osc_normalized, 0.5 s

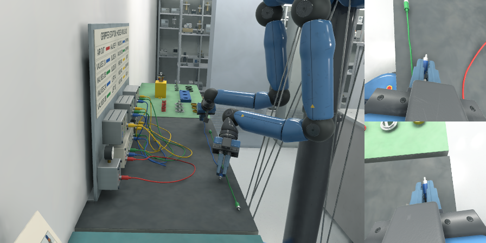R 308 -465 35, 7 -70 -71, -99 -11 1, 11. L 307 207 32, 23 67 -71, 96 -27 5, 11. Base. Camera 509 1245 529, -5 -96 -29, -100 4 5

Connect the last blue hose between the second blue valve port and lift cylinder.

[0.230, 0.559, 0.251, -0.001, 0.003, 0.388, 1.00, 0.210, 0.015, 0.302, 0.018, 0.005, -0.341, 1.00, 0.000, 0.000, 0.000]
